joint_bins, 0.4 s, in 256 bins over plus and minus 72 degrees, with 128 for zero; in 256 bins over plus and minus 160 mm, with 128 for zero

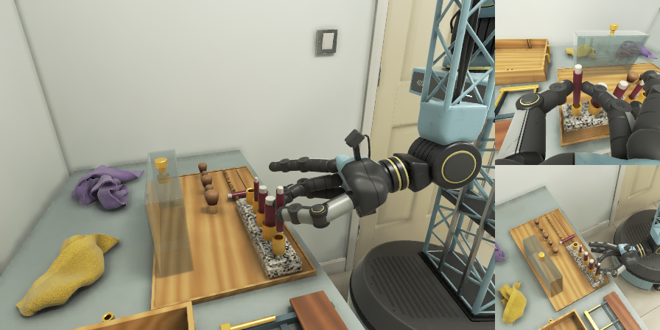R joints -50 55 3 120 50 -73 84, 641 427 138, 96 6 -27, 6 -100 0, 11, tips 0 -18 176, 30 111 167, 0 16 178, -30 111 168. Torso joints 573. Base. Camera 697 876 417, 2 -92 -40, -100 -1 -4

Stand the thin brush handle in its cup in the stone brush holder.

128 129 128 127 128 127 129 0 128 128 128 128 128 128 128 128 128 128 128 128 128 128 128 128
